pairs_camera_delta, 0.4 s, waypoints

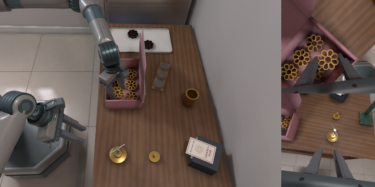R -215 149 787, 44 46 77, 4 85 -53, 35. L -112 -6 1049, 4 60 80, -59 66 -46, 61. Base. Camera 949, 6 -53 -85

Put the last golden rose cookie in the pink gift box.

R: position x=+10 y=-5 z=+0 rotation rx=-0.3 ry=-2.4 rz=-2.4 | L: position x=-3 y=+21 z=+33 rotation rx=-0.1 ry=+0.1 rz=+0.0 grip=-2 | base forward=+0 left=+0 turn_left=+0.0
